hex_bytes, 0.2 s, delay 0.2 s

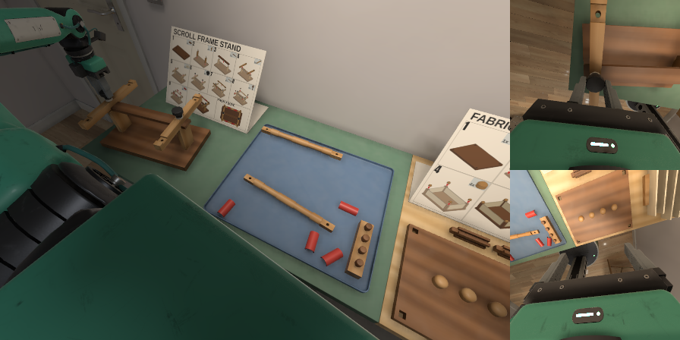R 500 262 63, 0 100 0, 80 0 -60, 110. L -510 464 681, 0 100 -1, 89 0 -45, 34. Base. Head 37 53. Camera 650, 0 80 60, 100 0 0

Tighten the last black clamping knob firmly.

8008008008008008000007FC80A806811800D23C70800800800800800
